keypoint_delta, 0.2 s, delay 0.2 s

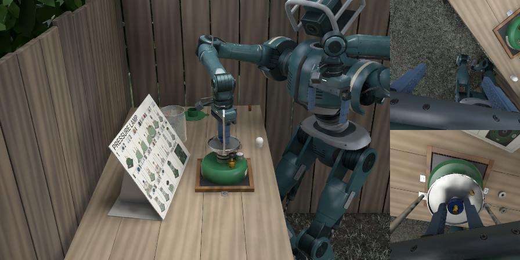R 73 719 1352, 0 100 0, -37 0 93, 34. L 372 550 1175, 0 100 0, -55 0 83, 110. Base. Camera 881, -2 45 89, 100 4 0

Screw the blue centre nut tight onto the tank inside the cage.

R500500500531500532470500469 L500500500 B500500500
